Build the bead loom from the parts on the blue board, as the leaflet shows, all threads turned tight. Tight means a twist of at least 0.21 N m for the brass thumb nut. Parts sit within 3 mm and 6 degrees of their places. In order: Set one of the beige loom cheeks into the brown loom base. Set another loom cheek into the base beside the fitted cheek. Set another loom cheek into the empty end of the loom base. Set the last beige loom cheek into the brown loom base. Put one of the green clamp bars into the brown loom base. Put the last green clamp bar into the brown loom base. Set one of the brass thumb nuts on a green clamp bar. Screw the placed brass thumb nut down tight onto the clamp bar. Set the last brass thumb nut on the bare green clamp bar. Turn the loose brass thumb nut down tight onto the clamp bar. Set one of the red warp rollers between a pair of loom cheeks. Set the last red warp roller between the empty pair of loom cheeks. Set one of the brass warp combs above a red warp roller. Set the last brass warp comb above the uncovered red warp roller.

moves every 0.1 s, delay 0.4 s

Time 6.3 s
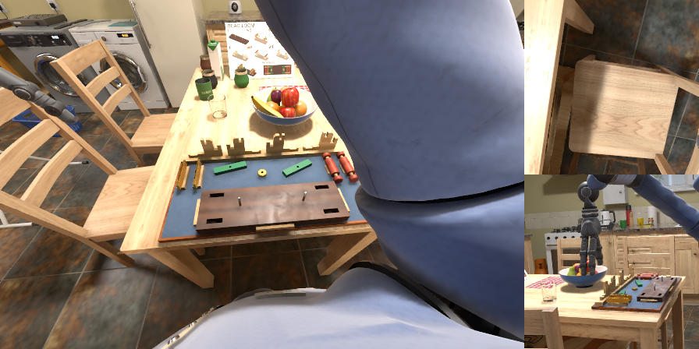C549 R371550332500600500403500476152t500408677i515590678m485590678e481465332

R501499499
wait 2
Re499499503
Re499498505
Re499497506
R500500499e499497507
R500500499e499495508
Re499495508
Re499494509
Re499494509
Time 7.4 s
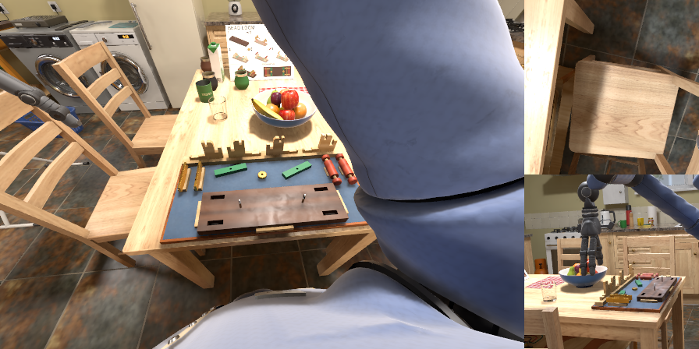C549 R371553332500600500403500476152t500408677i515590678m485590678e481467333

Re499493510
Re499492510
R501499499e499491510
Re498492510
Re498492510
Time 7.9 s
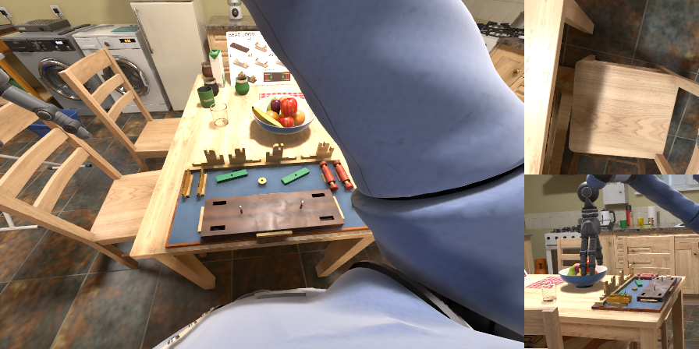C549 R371562332500600500403500476152t500408677i515590678m485590678e481471337

Re498492510
Re498492509
Re498492508
Re498493508
Re498493508
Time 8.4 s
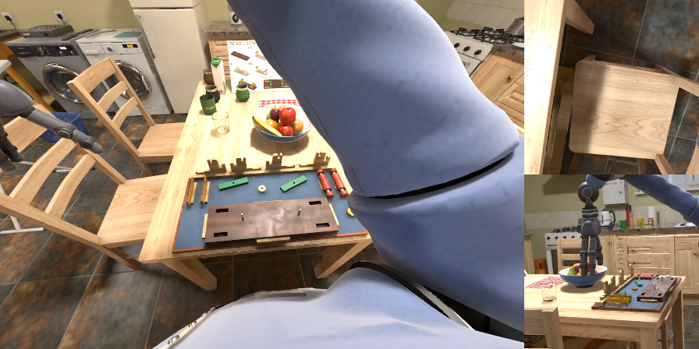C549 R371574332500600500403500476152t500408677i515590678m485590678e480478341

Re498493508
Re497492507
Re497492507
Re497492507
Re497492507
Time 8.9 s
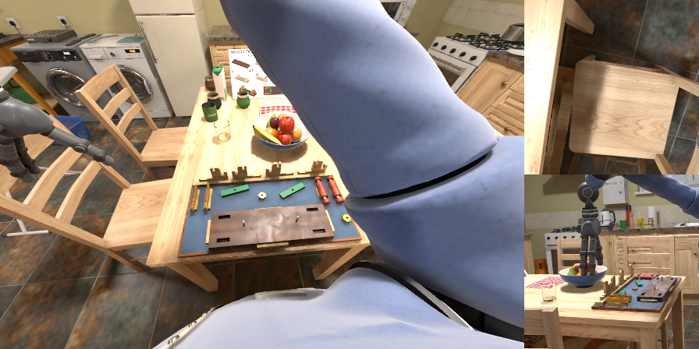C549 R371585332500600500403500476152t500408677i515590678m485590678e479484345

R501498499e498493506
Re498495505
Re499497504
Re499497503
R500498499e499498502
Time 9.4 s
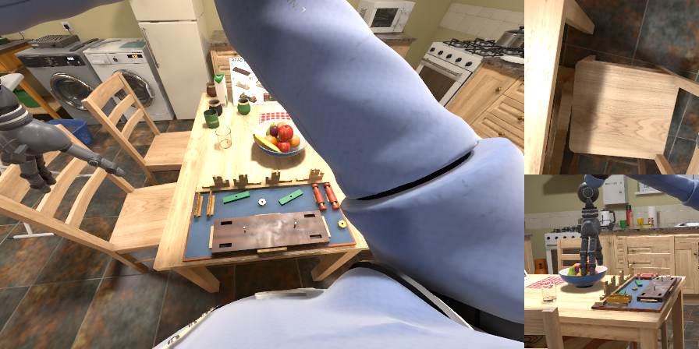C549 R371597332500600500403500476152t500408677i515590678m485590678e477491348

Re499498502
R501498499
R501498499
hold
hold
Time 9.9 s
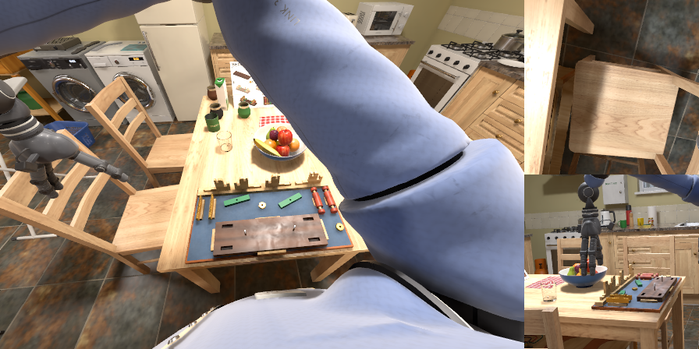C549 R371602332500600500403500476152t500408677i515590678m485590678e477493350

hold
R500498501 B499500500
R500498502 B497500500
R499499504 B495500500
R499499505 B494500500
R499498507 B492500500
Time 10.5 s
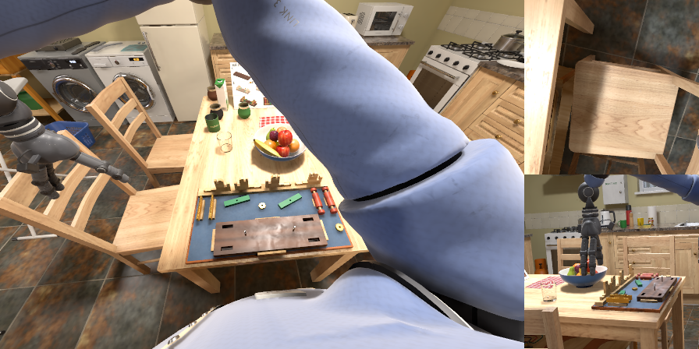C549 R371602332500600500403500476152t500408677i515590678m485590678e477493350

R498498509 B490500500
R497498510 B488500500
R497499511 B487500500
R498499512 B486500500
R497499514 B486500500
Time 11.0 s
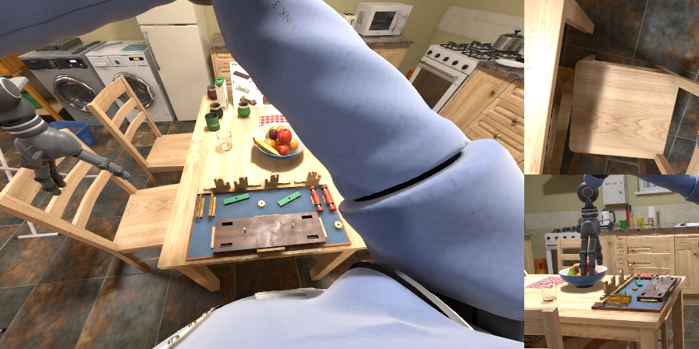C549 R370602335500600499403500476152t500408677i515590678m485590678e476494351

R497499515 B485500500
R496499515 B484500500
R496498514 B483500500
R497498515 B483500500
R497499515e497500498 B484500500
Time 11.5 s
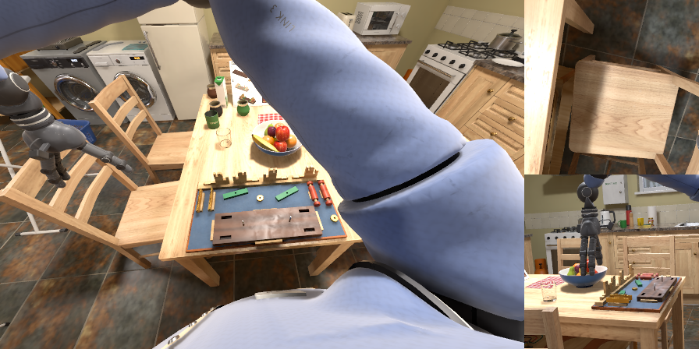C549 R368602342500600499403500476152t500408677i515590678m485590678e476495351

R497499515 B484500500
R496498514 B485500500
R497499514 B486500500
R497498513 B487500500
R498498511 B487500500
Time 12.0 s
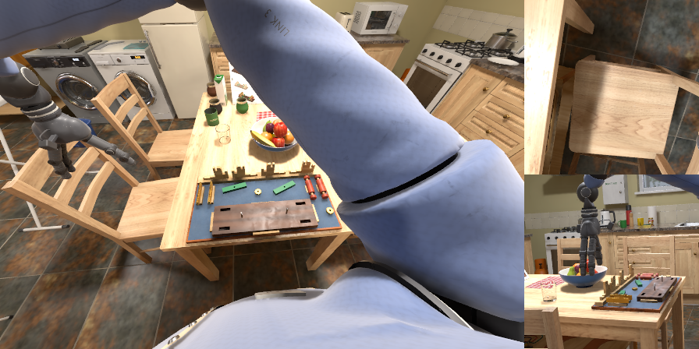C549 R366603351500600499403500476152t500408677i515590678m485590678e474496350

R498498509 B489500500
R499499508 B490500500
R499499507 B492500500
R499499505 B494500500
R499498503 B496500500
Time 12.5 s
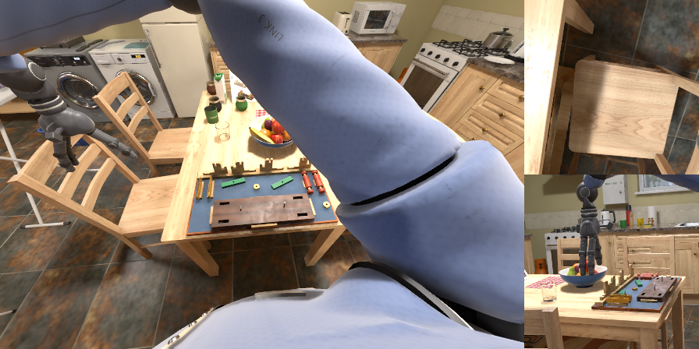C549 R364603358500600499403500476152t500408677i515590678m485590678e473496349

R500499501
hold
hold
B496500496
B485502483
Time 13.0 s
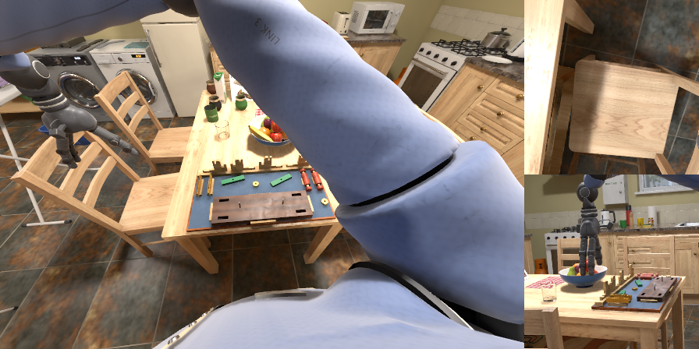C549 R363603362500600499403500476152t500408677i515590678m485590678e472497348

B470504466
B459506454
B458506453
B466505462
B481502479
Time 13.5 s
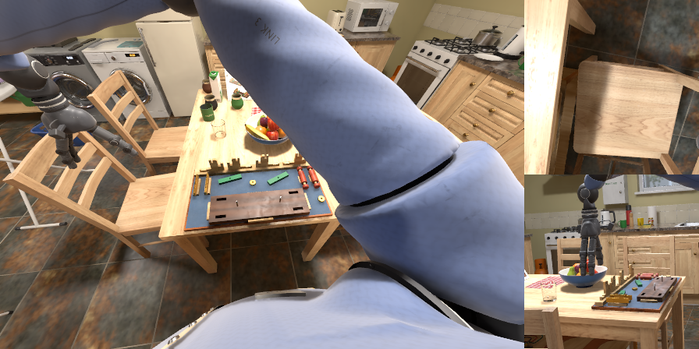C549 R364603361500600499403500476152t500408677i515590678m485590678e470497347

hold
hold
hold
hold
hold
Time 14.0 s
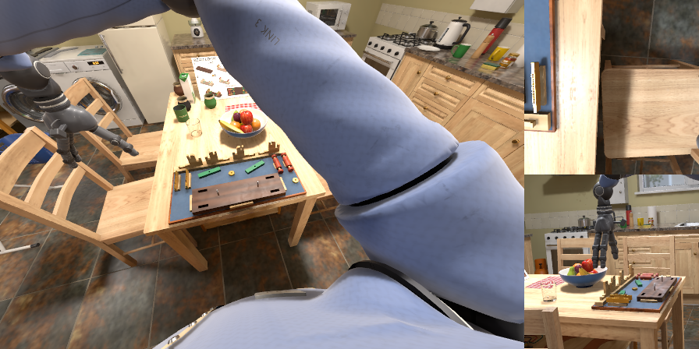C549 R363602363499600500403499476152t500408677i515590678m485590678e471498351

hold
hold
R506497504500495500500t500501500i500499500m500499500e504493499
R513494509500490500500t500510500i500490500m500490500e511488502
R523493515500484501500t500512500i500488500m500488500e519486508
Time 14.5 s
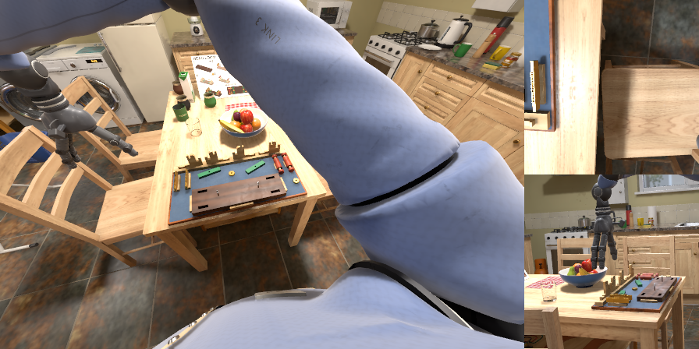C549 R363602361500600500403500476152t500408677i515590678m485590678e472497348

R529496519500478501500t500511499i500489499m500489499
R533497523500475501500t500508499i500490499m500490499
R534499525499473500500t500506500i500489500m500489500
R534499526499472500500t500506500i500488500m500488500
R534498525499472500500t500506500i500488500m500488500
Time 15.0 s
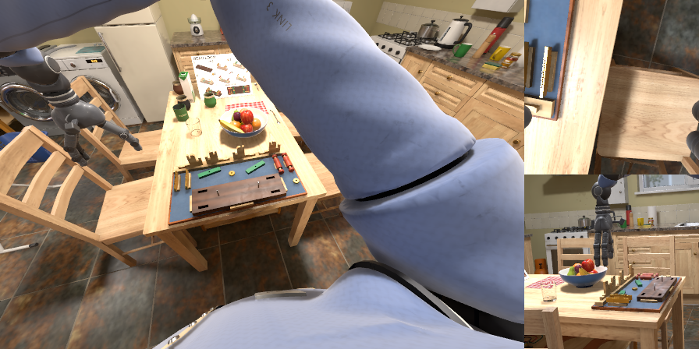C549 R370601366499600500409499458138t500419677i515579679m485579679e477492349

R535499524500473500500t500507500i500488500m500488500e525486506
R534500525500473500500t500508500i500488500m500488500e523486504
R534501525500473500500t500509500i500488500m500488500e521489504
R533505524499473500500t500509500i500488500m500488500e520493505
R532510524499474500500t500509500i500488500m500488500
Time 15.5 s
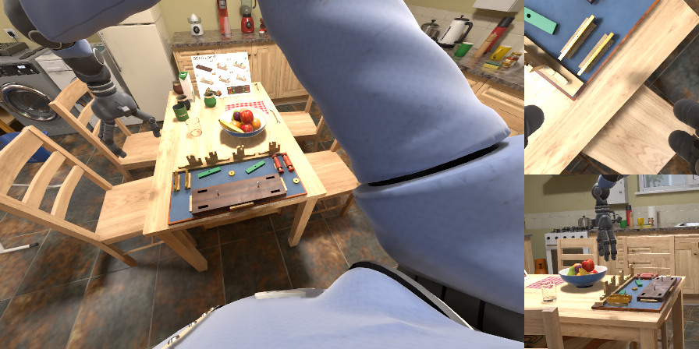C549 R388601379499600498441498419110t500430677i515562678m485562678e493485355

R530515522500475500500t500509500i500488500m500488500
R527521519500477500500t500510500i500488500m500488500
R524527518500480500500t500511500i500488500m500488500
R520533514500484500500t500512500i500488500m500488500
R515535510500487500500t500512500i500489500m500489500e502523515
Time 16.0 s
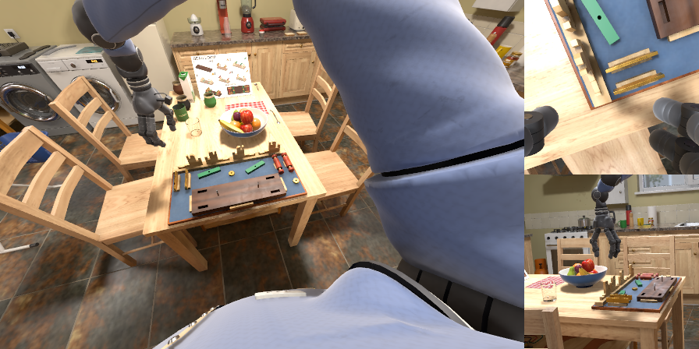C549 R406605393499600497488497401079t500443677i515544678m485544678e505478357

R509535506500491500500t500512500i500495500m500495500e503532520
R506535504501495500500t500512500i500496500m500496500e502534520
R504530502501498500500t500513500
R501522499t500502499i500496499m500496499
R499511498t500508497i500491498m500491498
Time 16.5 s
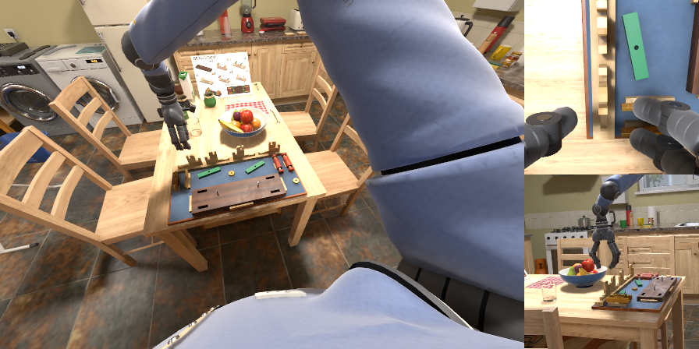C549 R417621401500600496520496402044t500460677i515526678m485526678e510483363

Rt500503500i500499500m500499500
Rt500509498i500496499m500496499
Rt500499501i500504501m500504501
Rt500499501
hold
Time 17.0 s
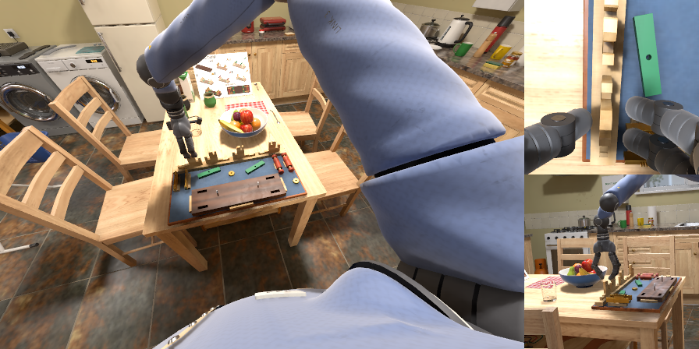C549 R419634402500600497523497403024t500473675i515520677m485520677e511495369

R499498498
hold
hold
hold
R496499500500499499500
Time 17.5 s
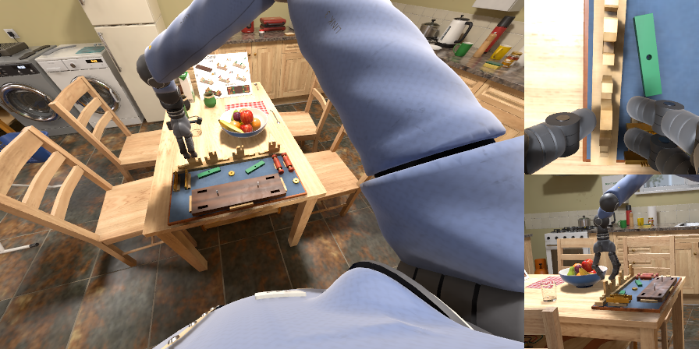C549 R419634402500600497523497403025t500475676i515523678m485523678e511495369

R493501500
R493507499500499500500
R496513500
R498519500e496523509
R499525499e499531513
R499527498e498530511
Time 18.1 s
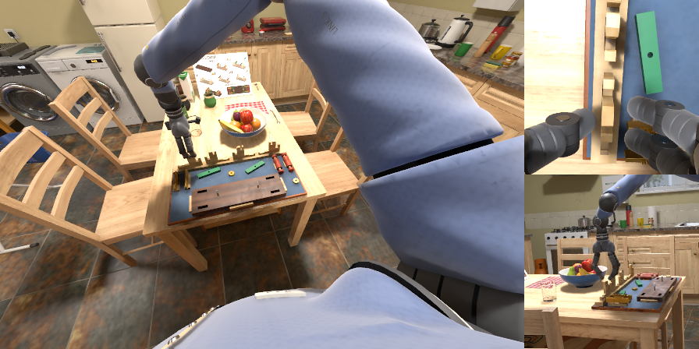C549 R417634402501600497524497403026t500475676i515523678m485523678e509495368

R500525499
R500518498
R499512499
R499506499
R500503499
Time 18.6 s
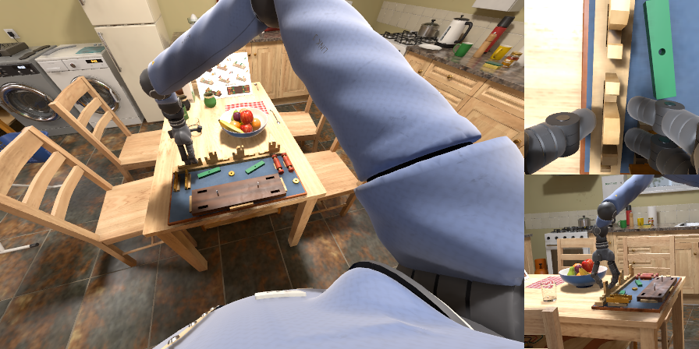C549 R416646402501600496524496403026t500475676i515523678m485523678e508506373

hold
hold
Rt500504500i500496500m500496500
Rt500505500
Rt500505500i500495500m500495500
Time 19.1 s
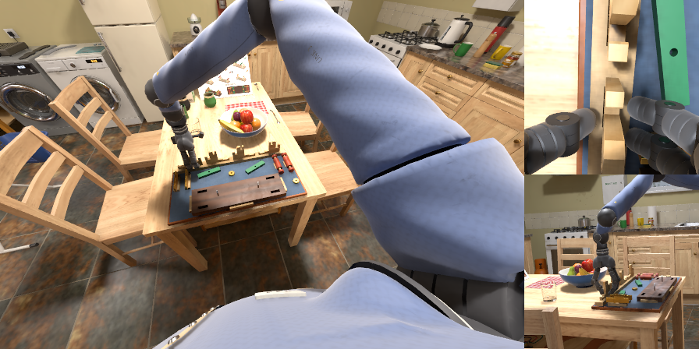C549 R416652403501600497524497403026t500475676i515523678m485523678e507510374

Rt500505500i500495500m500495500
Rt500505500i500495500m500495500
Rt500505500i500495500m500495500
Rt500505500i500495500m500495500
Rt500503499i500498499m500498499
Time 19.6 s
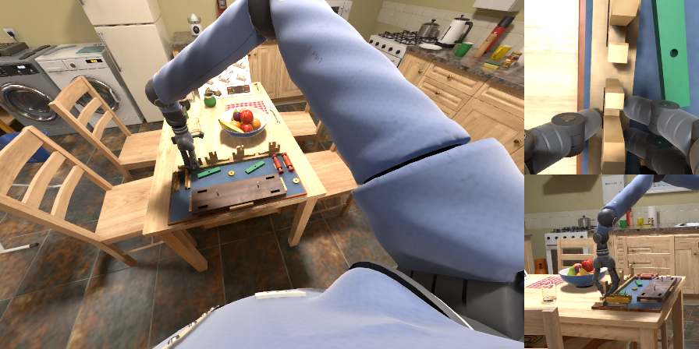C549 R416652403501600497524497403016t500480676i515519678m485519678e507510374

Rt500510496i500493497m500493497
Rt500517491i500488494m500488494
Rt500518491i500486494m500486494
Rt500518491i500485494m500485494
Rt500518492
hold
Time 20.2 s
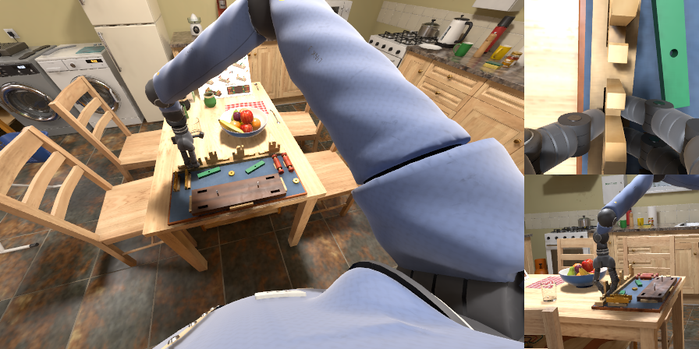C549 R416652403501600497524497403008t500484677i515514678m485514678e507510374

hold
R499494499
R499488499
R500483499
R501479498
R505472497
R512468494
R528471486e527477500
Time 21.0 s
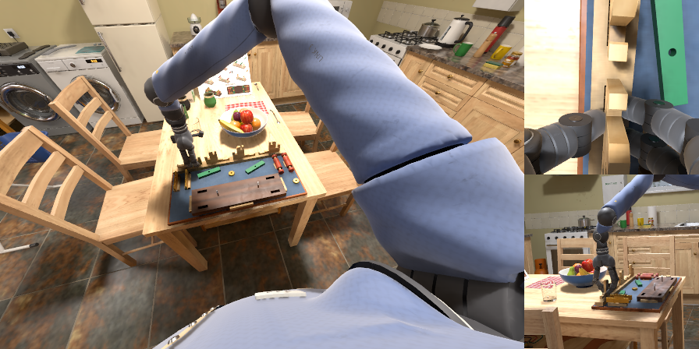C549 R416650402500600497524497403006t500485676i515514678m485514678e508509374

R543479480499500499500e540477502
R552488477e547483505
R555496476e549490506
R554499476e548491504
R554500475498500499500e547493503
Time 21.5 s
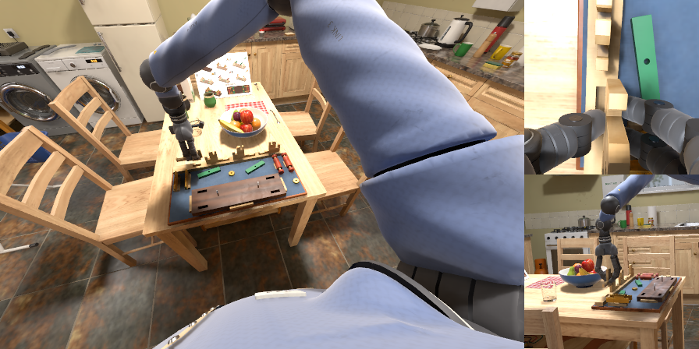C549 R423637400500600497524497403006t500485676i515514678m485514678e517498372

R554499475e547494501
R554499475e548495499
R554499475e548496498
R554498476e548496496
R554499476498500499500e548496494
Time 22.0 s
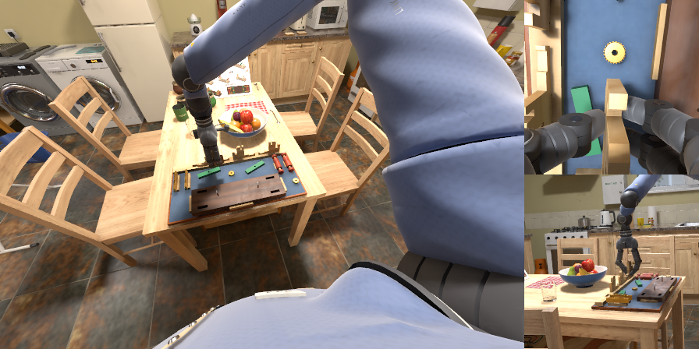C549 R451634387501600496524496403006t500485676i515514678m485514678e543490374

R554500475
R553500476
R553503475
R550510477499500499500e554526498
R543518480e556549506
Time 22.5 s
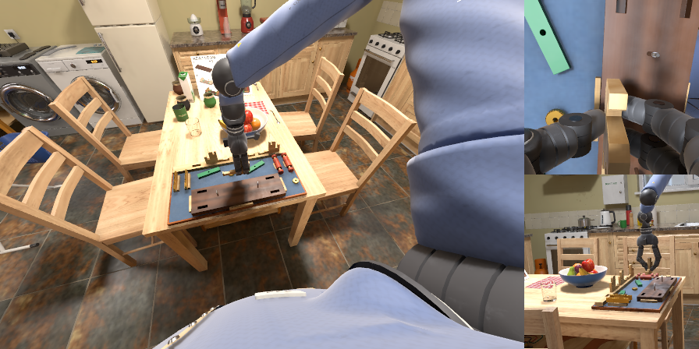C549 R480634374501600495524495403006t500485676i515514678m485514678e570486371

R529524487e541555510
R514523493e522546510
R503514496e507526506
R499503498500500499500e502510502
R499498498
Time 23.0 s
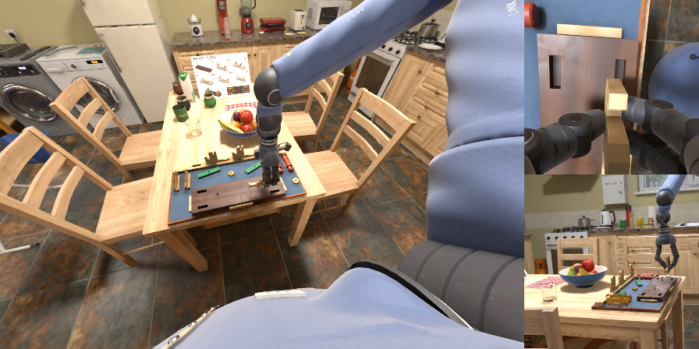C549 R507639362501600494524494403006t500485676i515514678m485514678e599497369

hold
hold
hold
R499502502
R500504504
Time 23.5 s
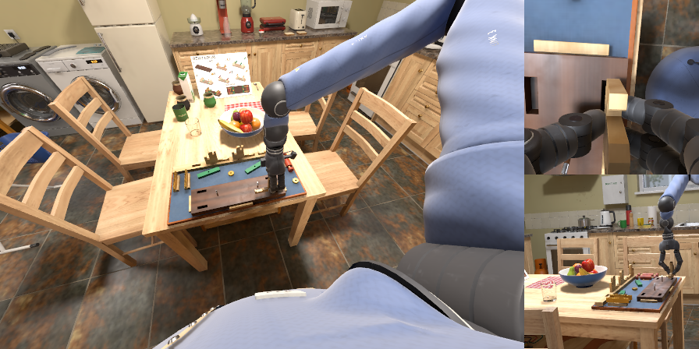C549 R511645360502600494524493403006t500485676i515514678m485514678e604508371

R500504502
R500503500
R499503499
R499504499
R499505499
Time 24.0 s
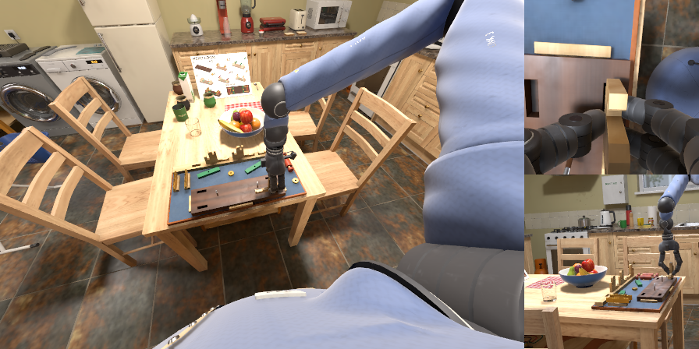C549 R511646361502600493524493403006t500485676i515514678m485514678e604509372

R499505499
R499505499
R499505499
hold
hold
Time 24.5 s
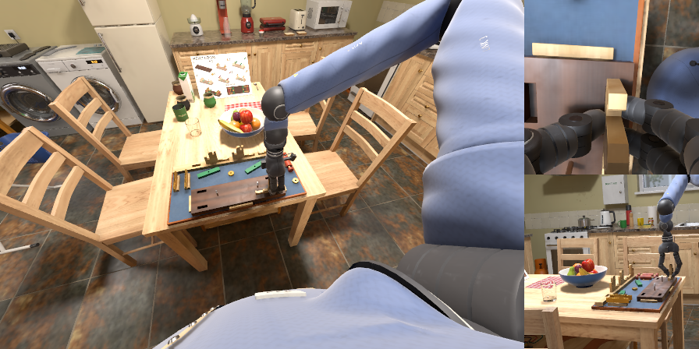C549 R511649362502600494524493403006t500485676i515514678m485514678e604511373

hold
Rt500509496i500492497m500492497
Rt500499500i500499500m500499500
Rt500498500i500501500m500501500
Rt500498500i500503500m500503500
Rt500497500i500504500m500504500
Rt500494500i500506500m500506500
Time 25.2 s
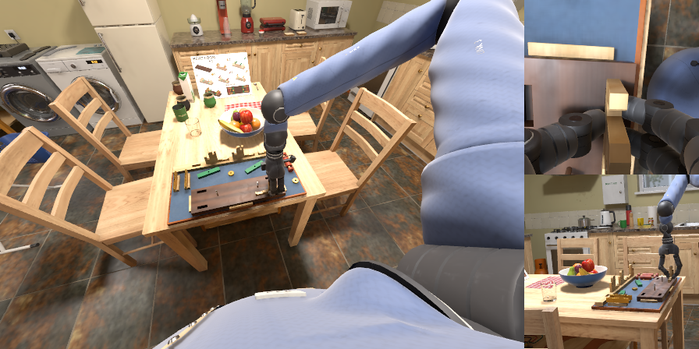C549 R511651362502600494524493403007t500485676i515514678m485514678e603513373

Rt500493501
Rt500493501
Rt500494501
Rt500495501
R500492499t500496501
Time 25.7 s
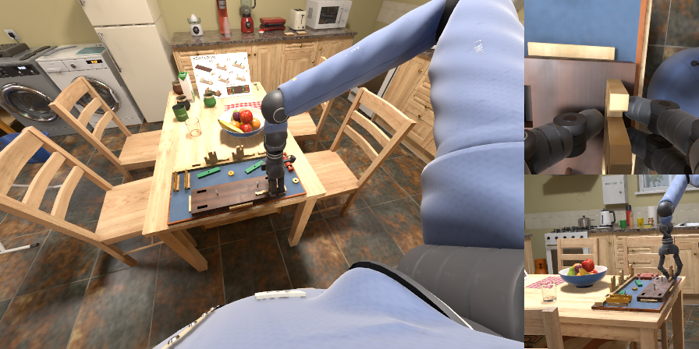C549 R511651362502600494524493403017t500480676i515520678m485520678e603513373

R500478499
R499462499t500499500i500501500m500501500e510476488
R499451499t500501500e511468484
R499449504i500501500m500501500e512470483
R499455514e512477485
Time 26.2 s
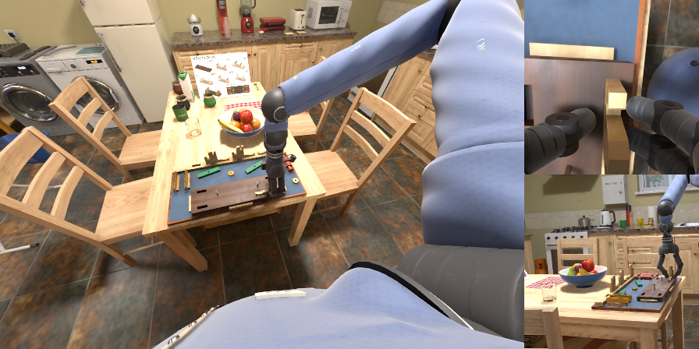C549 R511649361502600494524493403026t500474677i515522678m485522678e604512373

R500469529500500500500t500501500e508486490
R501485545e503496497
R501496554e497504503
R501500556501500499500e495505505
R501500556e491504506
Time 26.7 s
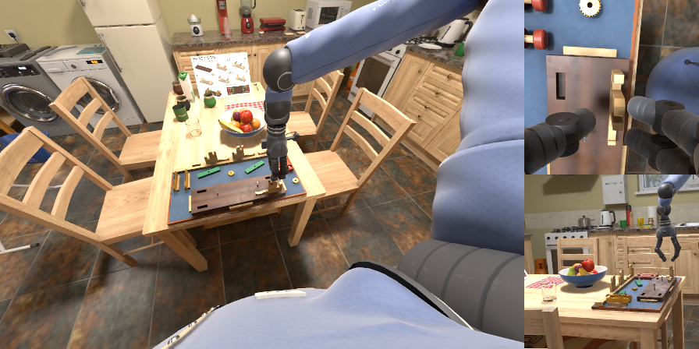C549 R511625366501600494524494403026t500475677i515523678m485523678e609498365

R501499555502500500500e490504506
R501499556e489505507
R502500556502500500500e486506509
R501504555e483507510
R501510552503500500500e481511512
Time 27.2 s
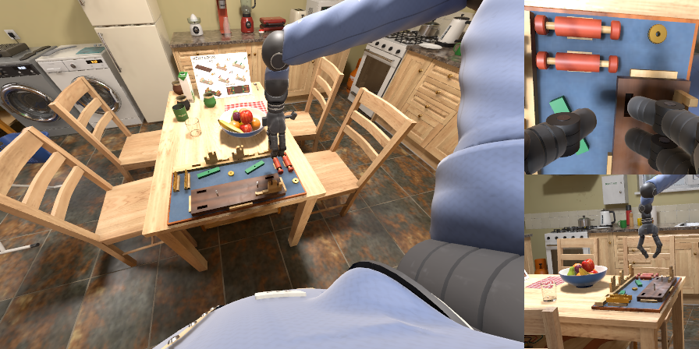C549 R512624395501600494524494403026t500475677i515523678m485523678e607497365

R500517539e484515512
R500524519e491517510
R500522504
R500511498
hold
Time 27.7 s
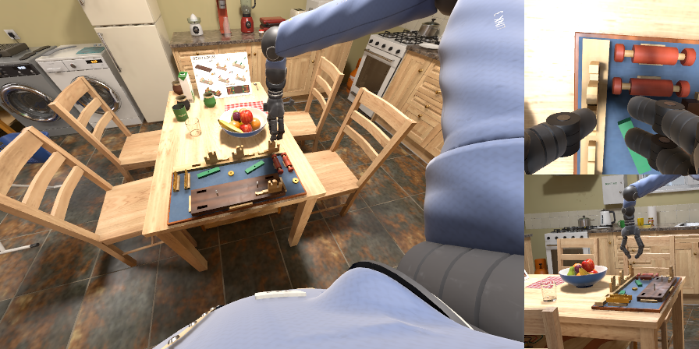C549 R514627424501600495524495403026t500475677i515523678m485523678e598500370

hold
hold
R499506499
R499514498e503519506
R499521498e505531509
